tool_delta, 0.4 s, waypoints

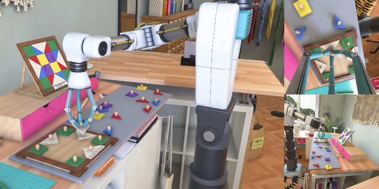R -205 496 979, 0 100 0, 30 0 -95, 8, tips 0 -10 199, 10 6 199, -8 5 199. Base. Camera 572, 1 36 93, 100 -4 0

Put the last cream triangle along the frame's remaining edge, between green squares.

R428582499500499461492t500508498i489494496m511494496 B500500500
